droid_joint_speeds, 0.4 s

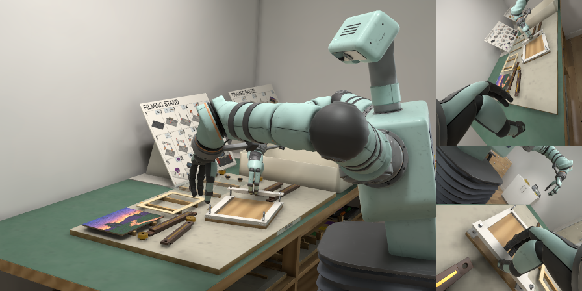R joints 66 85 -63 109 143 -69 -50, 441 -250 58, 0 1 -100, -9 100 1, 15, tips 13 26 104, 18 54 106, 3 53 105. L joints 90 113 -72 128 134 -56 -4, 418 292 192, 0 0 -100, -64 77 0, 41, tips 13 -12 104, 18 -67 105, 3 -66 105. Torso joints 175. Base. Camera 9 1481 560, 30 -93 -20, -95 -31 4

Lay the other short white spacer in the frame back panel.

[-0.09, -0.06, -0.02, -0.03, -0.09, 0.08, -0.07, 0.99, 0.000, 0.000, 0.000, 0.000, 0.000, 0.000, 0.000, 0.000, 0.000, 0.00, 0.00, 0.00, 0.00, 0.00, 0.00, 0.00, 0.49, 0.000, 0.000, 0.000, 0.000, 0.000, 0.000, 0.000, 0.000, 0.000, 0.000, 0.000, 0.000, 0.000]
